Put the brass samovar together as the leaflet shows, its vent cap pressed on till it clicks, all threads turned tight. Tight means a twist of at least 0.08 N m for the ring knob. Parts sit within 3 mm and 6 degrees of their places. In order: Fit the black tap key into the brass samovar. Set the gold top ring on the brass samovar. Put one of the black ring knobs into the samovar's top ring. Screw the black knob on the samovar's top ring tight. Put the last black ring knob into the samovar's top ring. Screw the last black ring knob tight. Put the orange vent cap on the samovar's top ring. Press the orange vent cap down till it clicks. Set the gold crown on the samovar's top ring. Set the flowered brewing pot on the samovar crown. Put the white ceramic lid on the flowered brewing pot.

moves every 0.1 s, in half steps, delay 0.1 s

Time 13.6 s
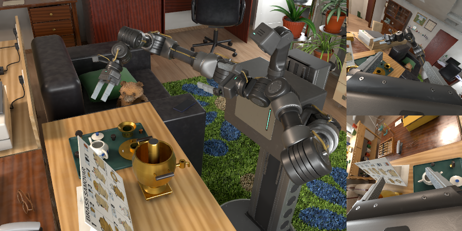C535 R426698563459566438448539576110e481676656 L535651532427507568564472572110e590658424

hold
hold
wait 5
R485522506506502498460 L502502493
R466542515511502494460 L505502486
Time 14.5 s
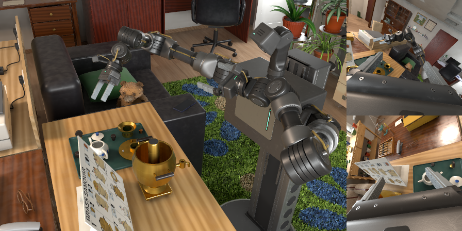C535 R426698563459566438448539576110e481676656 L535651532427507568564472572110e590658424

R450564527520504490460 L507502475
R445576536526504488460 L508504467
R443584544529506486460e483484457 L513504458
R446584545529506486460e484474452 L516502451
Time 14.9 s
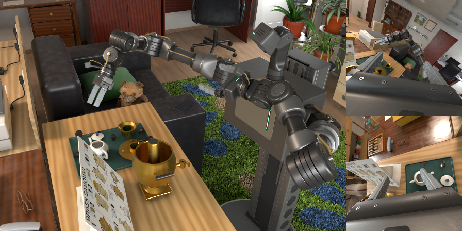C535 R418709568462576447452532581076e478677651 L536651528427507568564472572110e594661420

R446580548530506487463e485470446 L518500447
R447580549530506487500e481476434 L518502447
R447580549532506489500e480476423 L517502445
R450582550532506489500 L515502449
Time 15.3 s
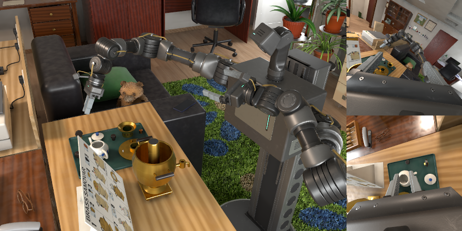C535 R407725578468588465458520588025e475673641 L539651518427507568564472572110e605668414

R454582549532506489500 L513502453
R463580545529506489500 L513502460
R473566530521506492500 L509504471
R483550517514504495500 L507502482
